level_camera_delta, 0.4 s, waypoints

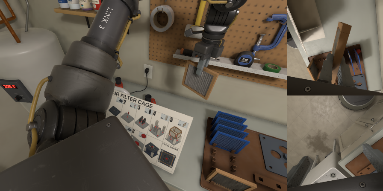R 467 349 -226, 0 100 0, -59 0 81, 110. L 231 298 461, 0 100 -1, 80 0 60, 11. Base. Head 54 43. Camera 1588, 0 69 73, 100 0 0

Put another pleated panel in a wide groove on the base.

R500500500 L447499604501521500489 B500500500 E499500
